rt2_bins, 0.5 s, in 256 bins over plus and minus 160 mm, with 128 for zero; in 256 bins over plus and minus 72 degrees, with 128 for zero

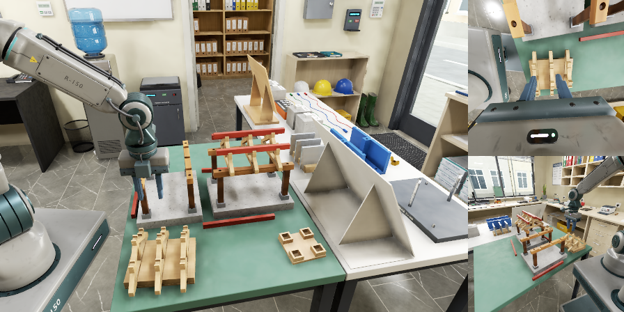R 352 136 187, 0 0 -100, 98 20 0, 38. Base. Camera 606 -452 637, -6 87 -49, 100 7 0

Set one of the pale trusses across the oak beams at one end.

0 148 86 92 128 128 126 166 128 128 128
